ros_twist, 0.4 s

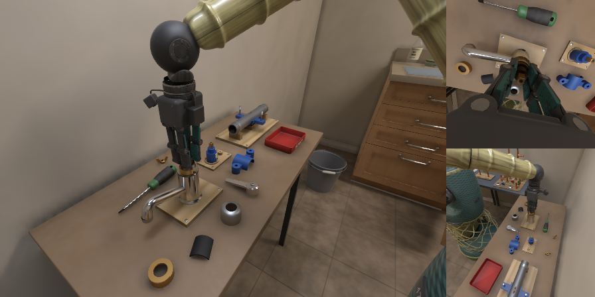R 667 -2 924, 1 -1 -100, 0 -100 1, 22. Camera 351 297 1199, 49 -70 -52, -82 -58 0

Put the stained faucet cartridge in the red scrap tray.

twist: {linear: {x: -0.002, y: -0.003, z: 0.087}, angular: {x: 0.00, y: 0.00, z: 0.00}}
gripper: {position: 0.012}
